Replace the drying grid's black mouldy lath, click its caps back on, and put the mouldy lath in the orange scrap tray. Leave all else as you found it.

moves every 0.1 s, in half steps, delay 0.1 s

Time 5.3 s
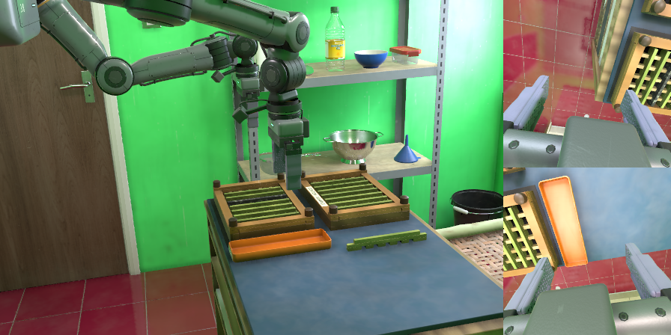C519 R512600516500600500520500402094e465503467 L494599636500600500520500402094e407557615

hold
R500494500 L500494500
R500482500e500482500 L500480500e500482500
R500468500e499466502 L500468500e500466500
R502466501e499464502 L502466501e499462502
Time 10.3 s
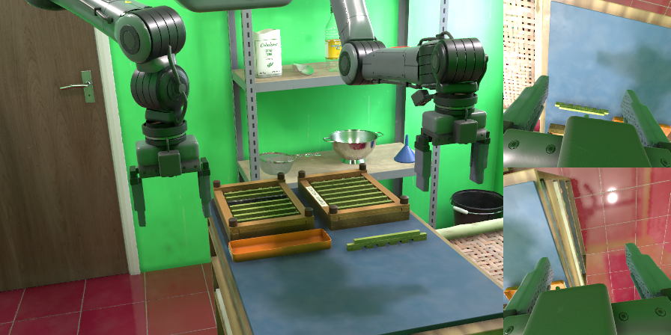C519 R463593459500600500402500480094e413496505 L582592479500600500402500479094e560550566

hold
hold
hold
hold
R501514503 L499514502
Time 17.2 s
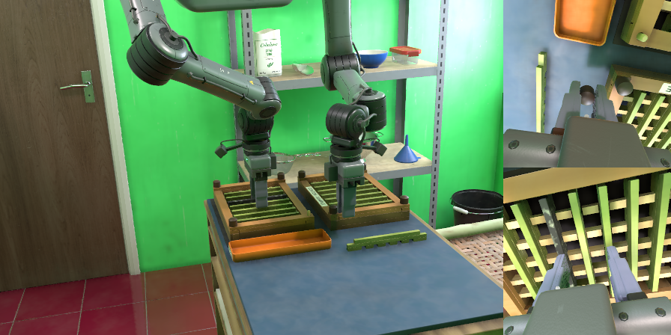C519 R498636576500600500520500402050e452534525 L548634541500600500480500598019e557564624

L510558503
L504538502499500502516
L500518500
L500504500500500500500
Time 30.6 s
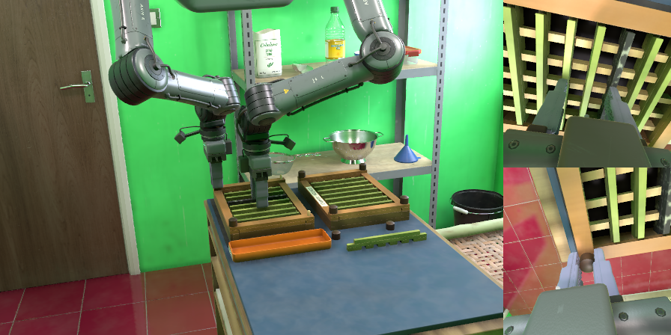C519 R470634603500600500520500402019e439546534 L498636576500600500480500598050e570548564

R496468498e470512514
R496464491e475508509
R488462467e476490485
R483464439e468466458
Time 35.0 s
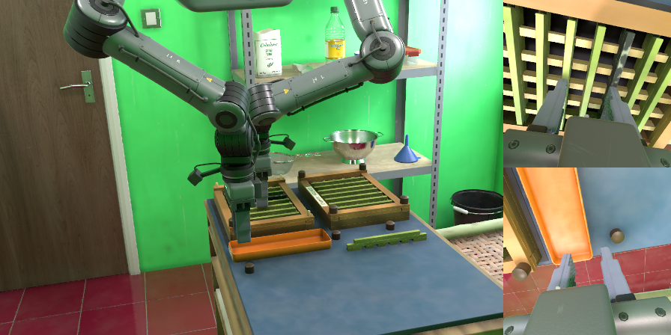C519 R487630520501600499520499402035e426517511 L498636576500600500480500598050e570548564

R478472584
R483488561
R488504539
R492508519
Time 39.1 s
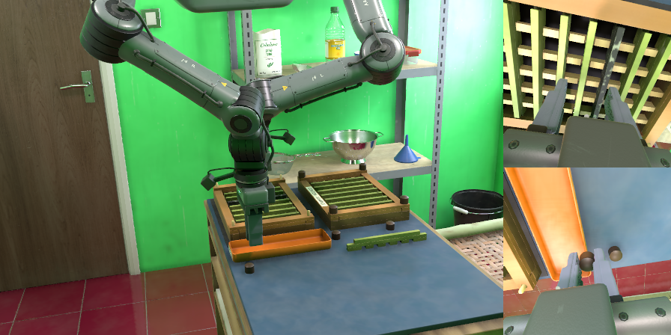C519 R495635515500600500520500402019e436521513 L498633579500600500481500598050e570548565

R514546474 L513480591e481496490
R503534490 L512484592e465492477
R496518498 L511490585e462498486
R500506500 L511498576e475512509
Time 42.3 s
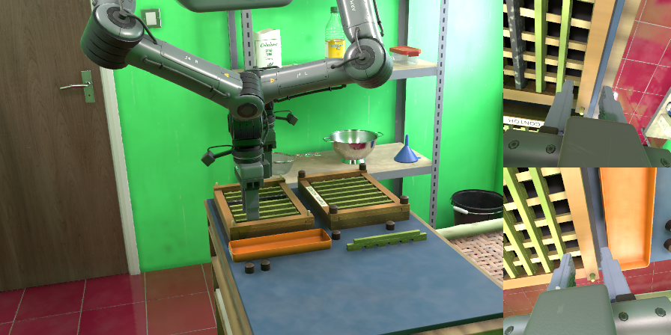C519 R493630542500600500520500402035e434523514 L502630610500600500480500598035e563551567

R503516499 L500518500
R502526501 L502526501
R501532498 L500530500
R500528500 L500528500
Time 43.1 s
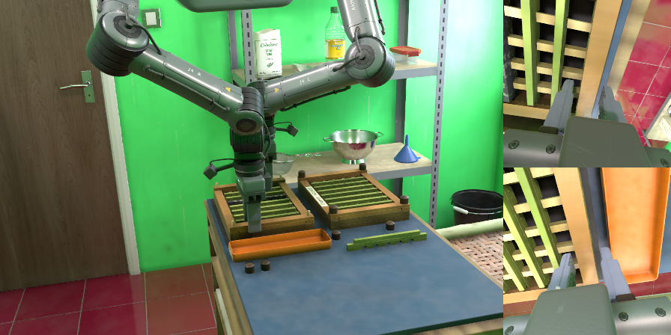C519 R493637542500600500520500402035e435527517 L503638610500600500480500598035e564550566

R499500502500500500465 L499500502500500500465
hold
hold
hold
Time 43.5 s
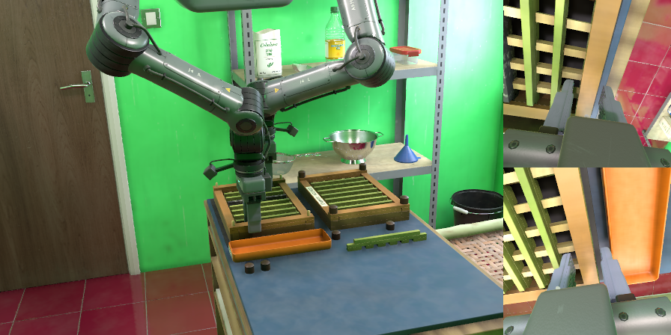C519 R493638542500600500520500402035e435527517 L502638610500600500480500598029e564550566

hold
hold
hold
hold
R500490500 L500486500
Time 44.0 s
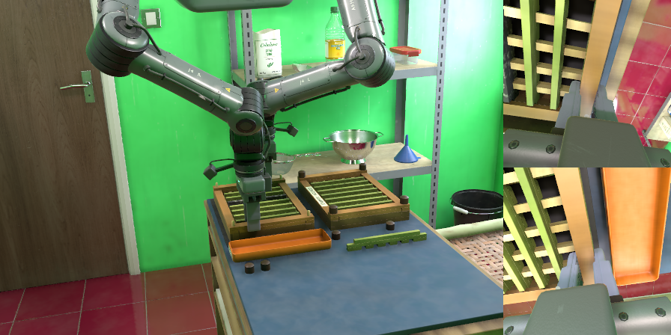C519 R493638542500600500520500402019e435527517 L502638610500600500480500598019e564550566

R500478500 L500470500e501500503
R501466498 L500458500e497504505
R501460498 L502450496e494504506
R500460500 L509450480500494500500e492490480
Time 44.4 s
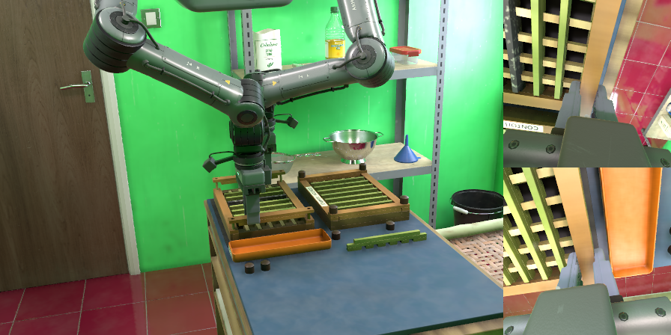C519 R493632542500600500520500402019e434525516 L502630610500600500480500598019e564550567

R501464498 L517456459500486500500e495466450
R502478488500510500500 L529470432500484500500e528454447
R505492478500520500500 L537486413501486498500e564450461
R507504461500524500500 L541500406501484498500e579452474
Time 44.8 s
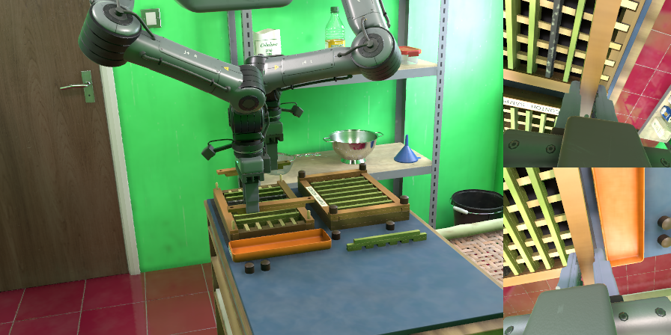C519 R493626540500600500515500401019e433522513 L507622599500600500471500596019e566545559

R509510444500526500500 L539506405500484500500e579452483
R510516430500528500500 L539508405499484502500e574454489
R512518422500528500500 L540508404499484502500e566456492
R512518418498526499500 L542510404500486500500e555460495
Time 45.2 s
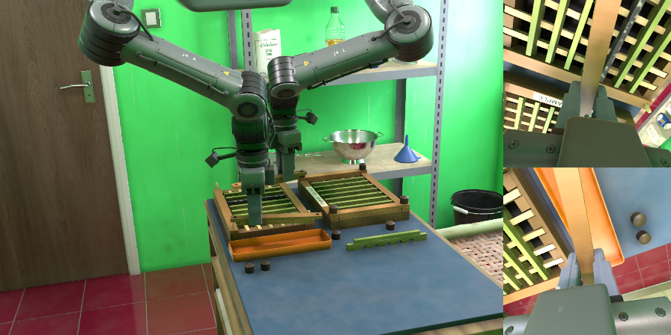C519 R495628527500600500494500400019e433522513 L516623578500600500460500592019e583534555

R513520416498526499500 L541510406500486500500e547464498
R512520418500526500500 L539508405499484502500e538466500
R513520421500526500500 L541508406499484502500e530470500
R514520419498526499500 L541510406498484499500e522476498
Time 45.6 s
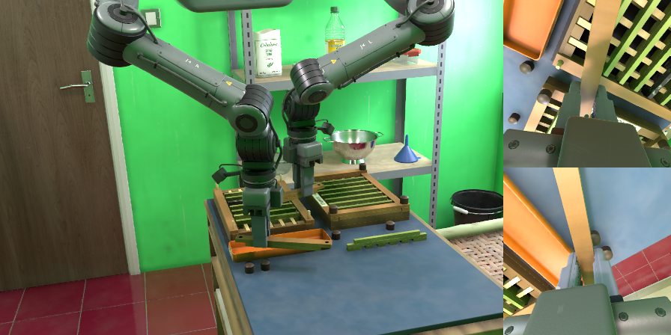C519 R498633509500600500474500403019e436522514 L526625557500600500450500586019e593526554

R513524421498526499500 L541510406498484499500e514478494
R510524426500528500500 L539508405500484500500
R511524433500526500500 L542508404500484500500
R507526454498524499500 L539510405500484500500
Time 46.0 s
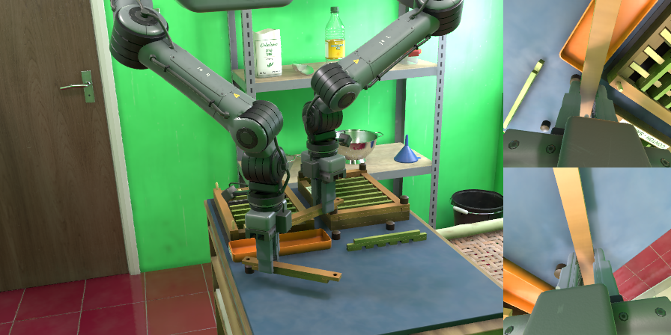C519 R501638492500600501455500411019e445524516 L535628536500600500440500580019e597521553

R502528474498520499500 L540514408500486500500
R499526488500512500500 L536524411499486502500e481498485
R500522496 L536536415497484501500e471504482
R501512498 L528550435498484499500
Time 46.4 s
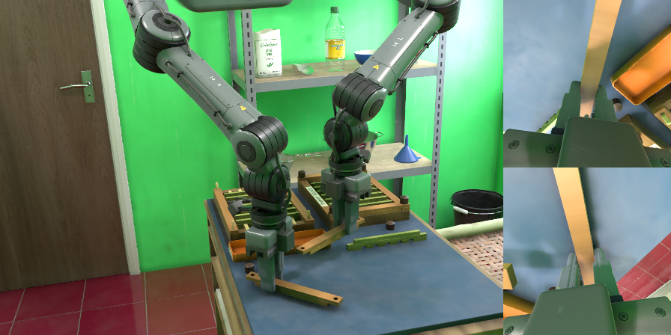C519 R502644487500600501445501417019e455528521 L544632516500600501431499572019e595520550

L516560461500486500500
L507554483500490500500
R499502502499500502516 L503536495498496499516
L500518500
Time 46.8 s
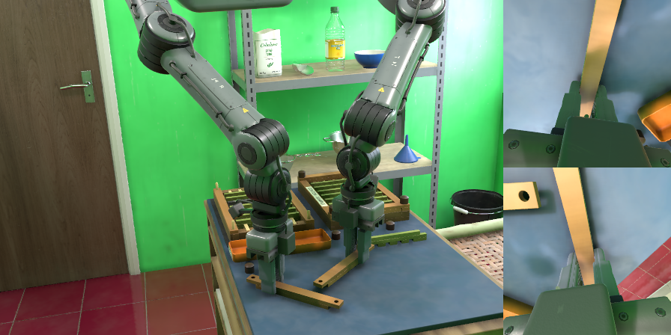C519 R502645487500600500445500417019e457528523 L547643508500600501424499565019e586525549

R499504502500500500500
hold
hold
R502498501
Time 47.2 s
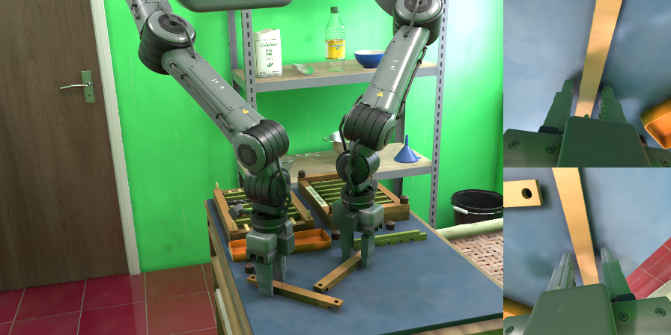C519 R502645487500600500445500417035e457529523 L547645508500600500424500566035e585526549

hold
hold
hold
R500486500 L500486500
R499470502 L500472500500498500500
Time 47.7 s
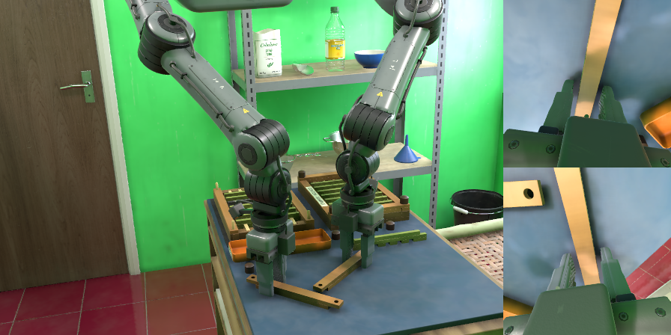C519 R502645487500600500445500417035e457529523 L547645508500600500425500566035e585526549

R495466504500506500500 L500468500500492500500
R494472515500516500500 L494472508500486500500
R484476543500524500500e440494481 L486476531500476500500
R475476568500528500500 L475476552500468500500
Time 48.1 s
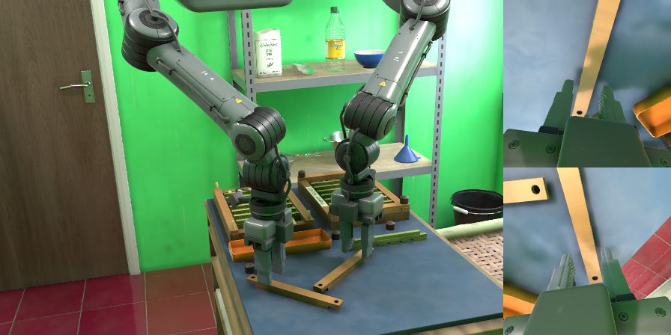C519 R501639489500600500440500420035e449526518 L547639509500600500421500561035e589524550

R466478589500530500500 L466478568502464501500
R465478599501532498500 L463480578502464501500e522510523
R463478603503532499500 L464480580500464500500
R463478603502530501500e437516516 L462478580500462500500
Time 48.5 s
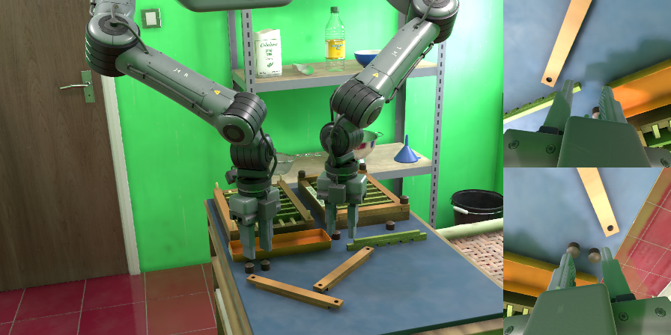C519 R495633506500600499423500436035e430528517 L540633523500600500408500539035e595525555

R465480604500530500500e447516519 L462480580500462500500
R463482603500532500500e452520522 L462482580500462500500
R465488599502532501500e459522526 L460486579502462501500
R469492588502530501500e467522528 L464492572502464501500
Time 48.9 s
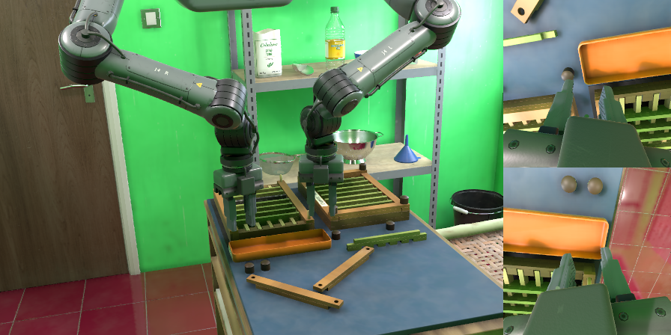C519 R486629529500600499410500456035e417532521 L531629540500600499401500511035e597530560

R478502563500530500500e476520524 L475502552500464500500
R486512538500530500500 L485510533500466500500
R493510517502518501500 L494506515501478498500
hold
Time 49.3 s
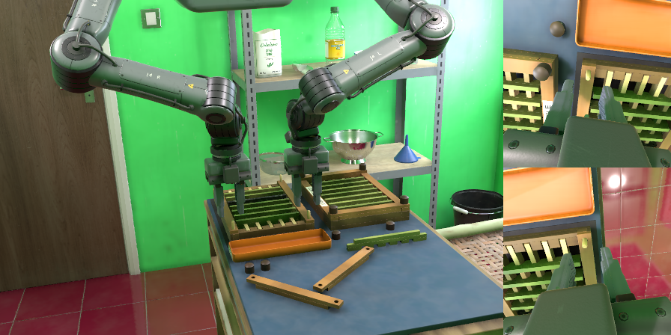C519 R481629543500600500403500478035e412536526 L525629552500600500401500484035e595535565

R501500498500500500500
L500502500
hold
R500508500 L500510500
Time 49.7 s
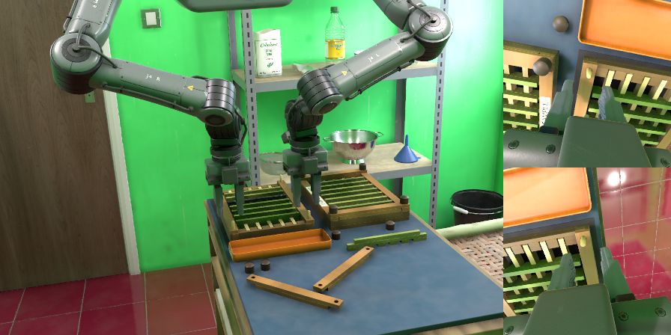C519 R481629544500600500402500480035e412537527 L525629553500600500402500480035e595536565

R503518499 L502520501
R504530502 L502530501
R502536501 L500534500
R501532498 L500530500
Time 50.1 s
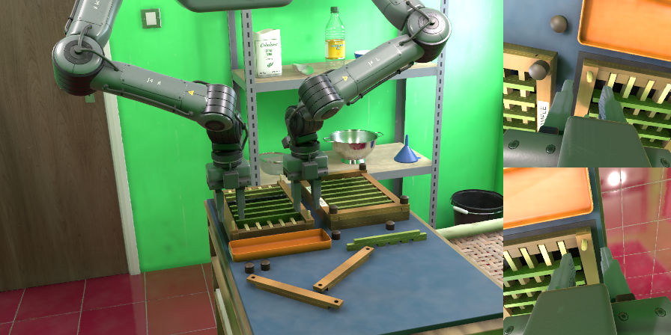C519 R481633544500600500402500480035e412538528 L525633553501600500402501480035e594537566

R500522500 L500522500
R500510500 L500512500
hold
hold
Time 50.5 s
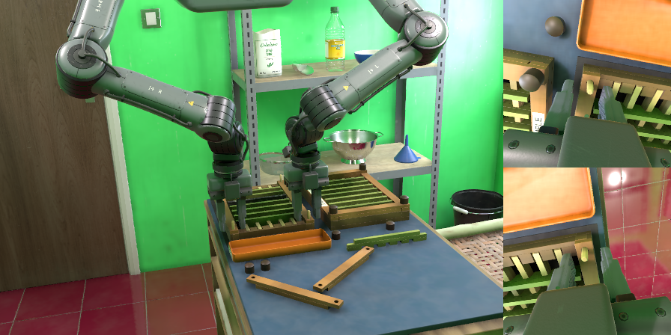C519 R481638544500600500402500480035e413540529 L525638553500600500402501480035e593539567

R501500498500500500465 L500500500499500502465
hold
R502500501
hold
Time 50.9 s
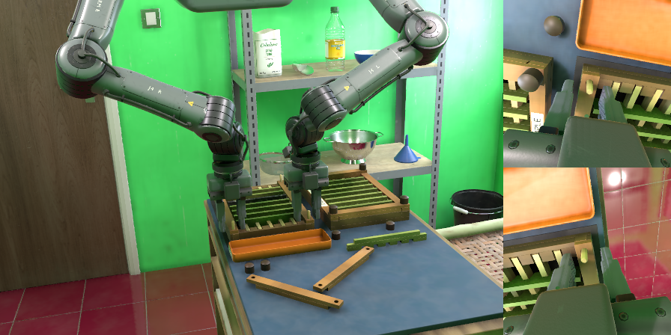C519 R481638544500600500402500480031e413539529 L525638553500600500402500480035e594539567

hold
R500500500
hold
hold
R500490500 L500484500e500492491
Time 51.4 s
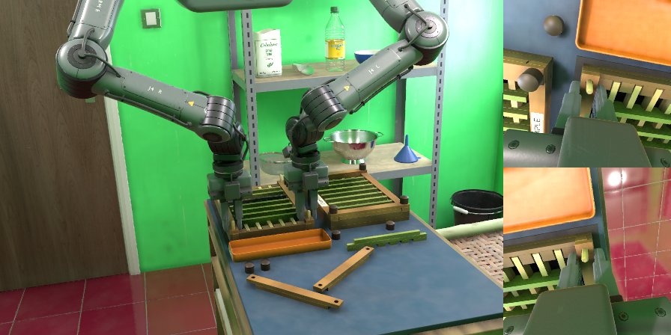C519 R481638544500600500402500480019e413540529 L525638553500600500402500480019e594539567

R500480500 L500468500
R500468500 L501456498
R500460500e496486486 L502450501
R498456499 L500448500
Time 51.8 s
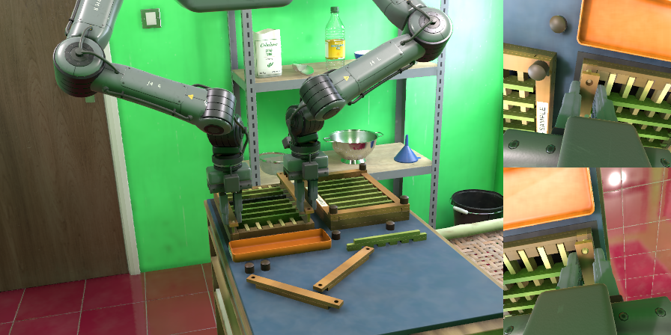C519 R481633544500600500402500480019e412539529 L525631553499600500402499480019e595537566

R498456499 L500454496501502498500
R494460499 L506472485501516498500
R488466498 L512486465500530500500
R467474494 L521496439500534500500
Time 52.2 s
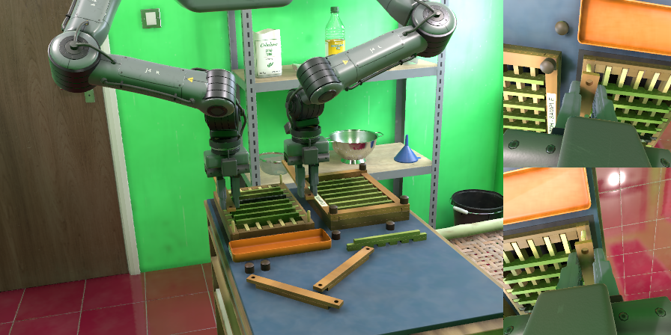C519 R480624544500600500402500480019e411536526 L526623550500600500401500489019e596533563

R447482490 L526502417502536501500e502468471
R439492488 L528504404502536501500e497466467
R445502489 L531504399500536500500e493470467
R463510494 L535506401500536500500e489474469
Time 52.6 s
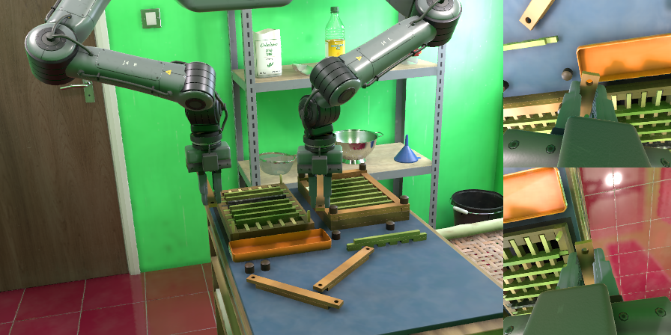C519 R469620541500600500402500480019e401531526 L532623532500600501401500516019e596527558

R480514496 L535508401500536500500e483474468
L534506398498536499500
R498504499 L535506396498536499500
L534506398500538500500
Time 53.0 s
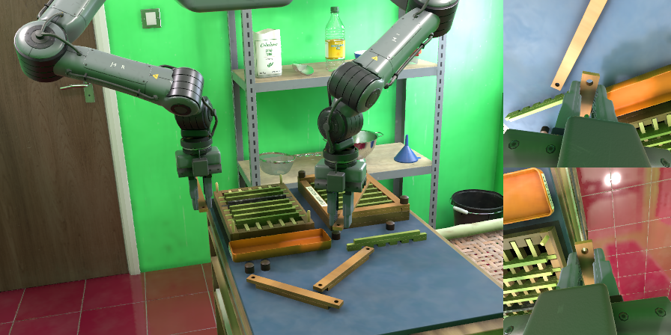C519 R465623541500600500402500480019e396530528 L540624509500600500409500542019e592522550

L534510402500538500500
L529522411498536499500
L524538429498534499500
L515550458500528500500
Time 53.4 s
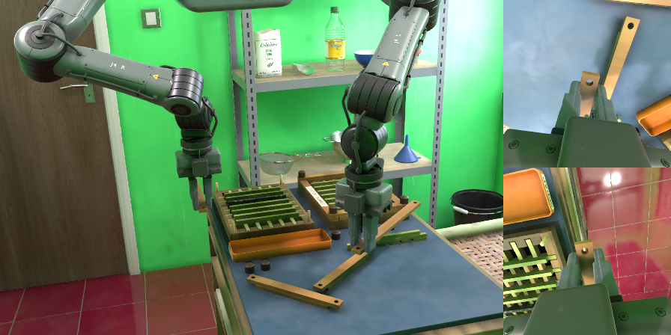C519 R465623540500600500402500480019e396530528 L547628489500600500425500566019e581519542

L506554485500520500500
L501554498498510499500
L502550501
L502542501
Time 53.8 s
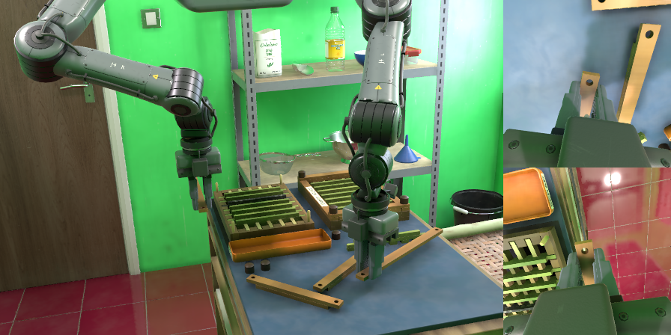C519 R465623541500600500402500480019e396530528 L548640485500600500434500575019e567524541

L500532500501500498516
L500518500
hold
hold
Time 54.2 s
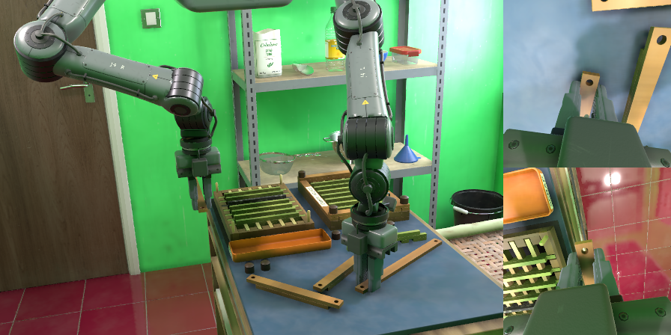C519 R465623541500600500402500480019e396530528 L548645485500600500434500575019e554529542

hold
hold
hold
hold
L499488502
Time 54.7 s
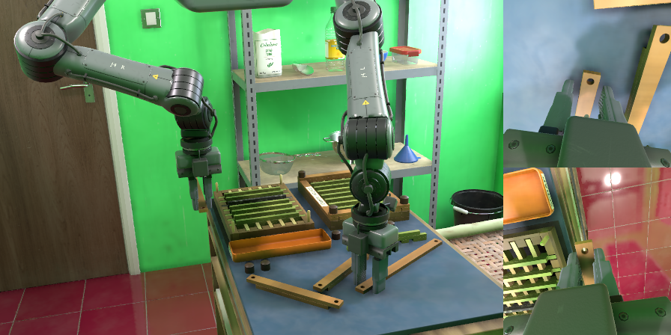C519 R465623541500600500402500480019e396530528 L549645485500600500434500575035e553529542

L497474505
L497462519500504500500
L486458535499510502487
L475462555499512502500
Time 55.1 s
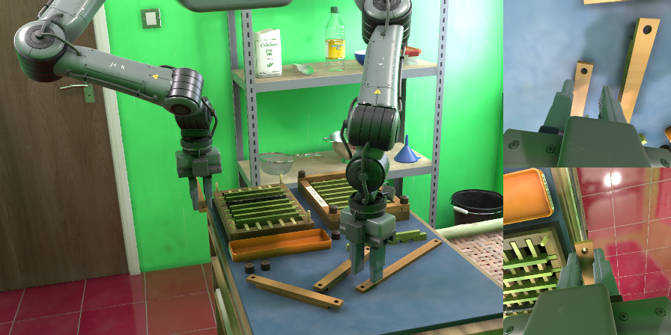C519 R465623540500600500402500480019e396530528 L547639488500600500435500576035e567525542

L466468577500512500500
L459478594502512501500
L458486600502512501500
L457488597502514501500
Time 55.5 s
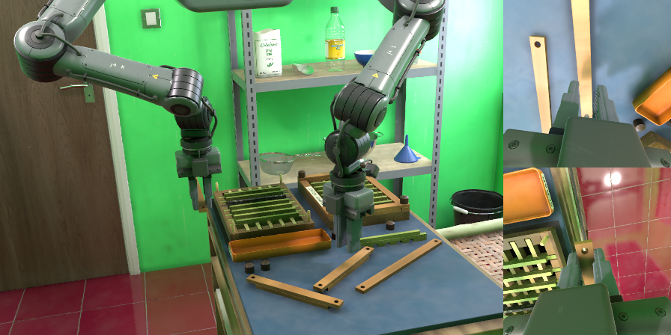C519 R465623541500600500402500480019e395530528 L540633506500600500442500582022e585523547

L458488596502514501500e525504518
L460490596500512500500e517506516
L460490596500512500500e510512515
L460490596502512501500e504514514
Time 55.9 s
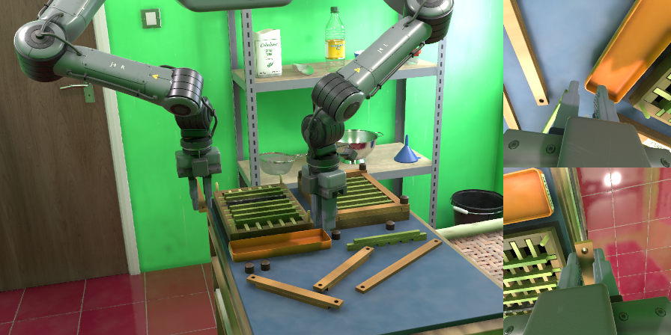C519 R465623540500600500402500480019e396530528 L531630527500600499451501587022e591525551

L459488594502512501500e498516512
L460490596500514500500e492520511
L460490596500514500500e485522508
L460488596502512501500
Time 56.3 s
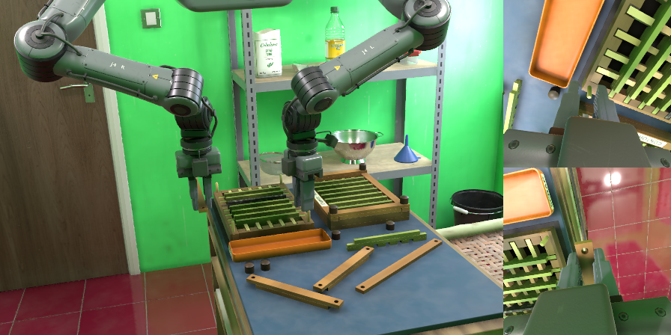C519 R465623541500600500402500480019e396530528 L522628548500600499460501591022e591528554

L459488594500512500500
L460492596501512498500
L458494596500512500500
L463504591500512500500e454534510
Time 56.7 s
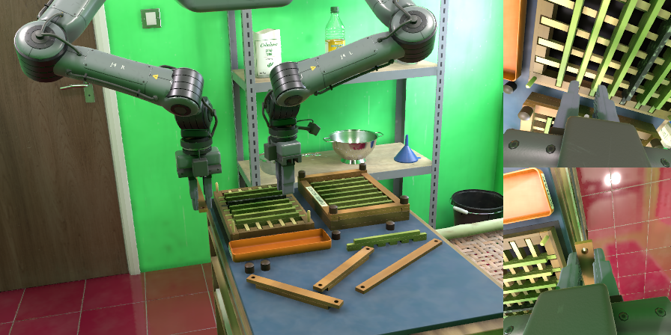C519 R465623541500600500402500480019e396530528 L513626569500600500468500595022e585535556

L467516582500512500500
L475524559502512501500
L488526532503512499500
L497520510501510498500
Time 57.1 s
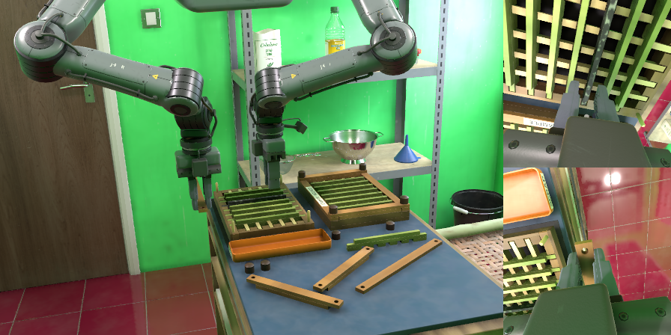C519 R465623541500600500402500480019e396530528 L506629585500600500477500597022e576542559

hold
L500502500
hold
hold
L500508500
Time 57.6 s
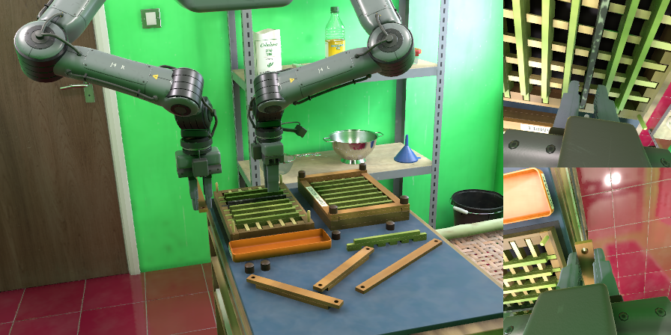C519 R465623541500600500402500480019e396530528 L506631585500600500480500598022e575543560

L500522500
L502530501500502500500
L502530501
L500522500
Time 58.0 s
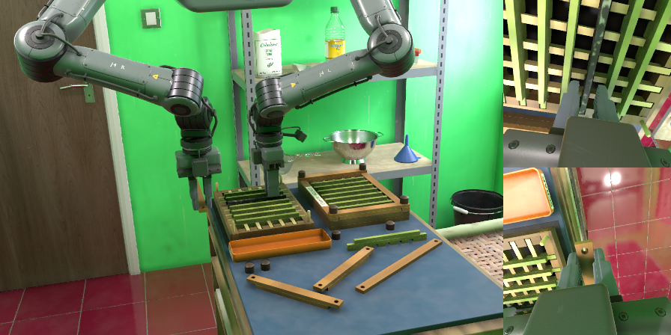C519 R465623541500600500402500480019e396530528 L506635585501600500481500598022e575544561

hold
hold
L500500500499500502478
hold
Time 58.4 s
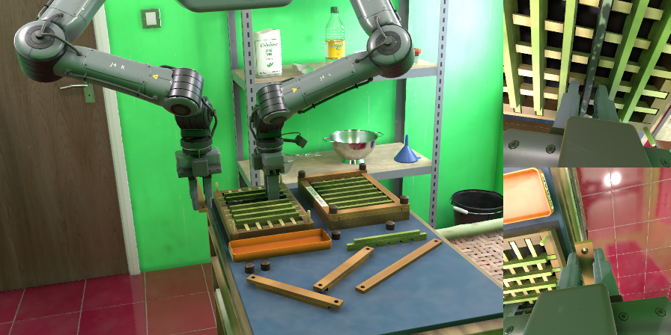C519 R465623541500600500402500480019e396530528 L506638585500600500481500598022e575544561

hold
hold
hold
hold
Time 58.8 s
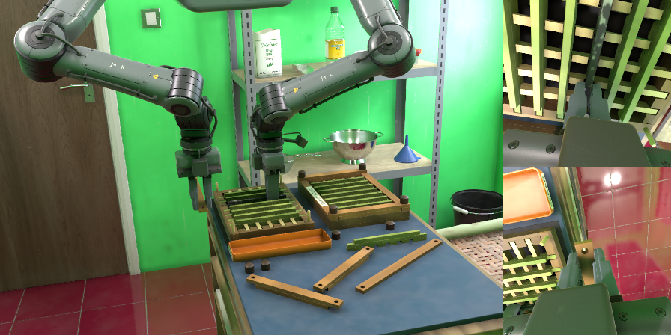C519 R465623541500600500402500480019e396530528 L506638585500600500481500598007e575544561

hold
hold
L500486500
L501470498e498494492
L501458494e498490487
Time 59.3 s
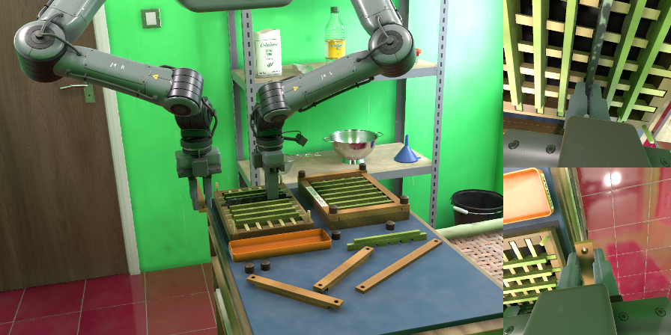C519 R465623541500600500402500480019e396530528 L506636585500600500481500598007e576544561

L502450488
L507452461
L515460429e509456457
L520474407501498498500e513440446
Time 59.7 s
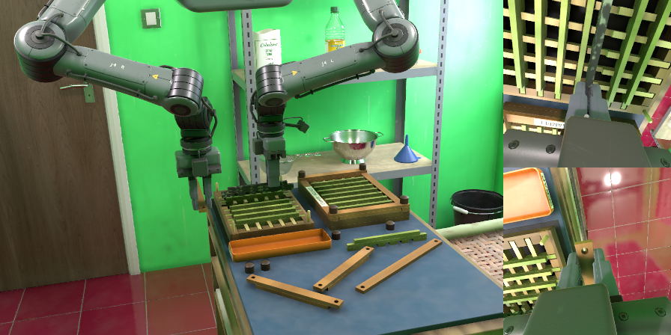C519 R465623541500600500402500480019e396530528 L507626579500600500481500598007e577540558

L521484398e520444458
L519490397e525456475
L521494398e521464482
L521498396e516466483
